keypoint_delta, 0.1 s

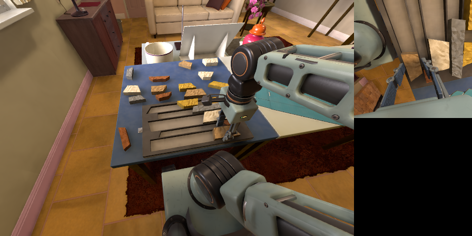R 182 399 234, 10 99 2, -17 0 98, 56. Base. Camera 1252, 0 81 59, 100 0 0

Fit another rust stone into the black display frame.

R499490502501500494499500506
